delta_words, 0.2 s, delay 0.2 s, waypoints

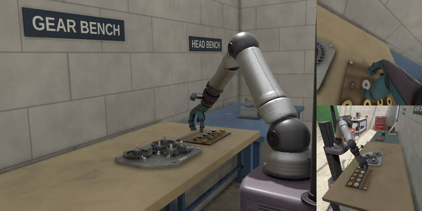R 178 333 1499, 0 100 0, -52 0 86, 44, tips 15 17 125, 24 76 126, 6 76 126, -10 40 66, -21 39 59. Base. Camera 1241, 0 14 99, 100 3 0

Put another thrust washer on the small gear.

R right 13 down 16 away 11 tipaway 0 open 1t500500500i500501500m500500500r500500499l500499500 B500500500
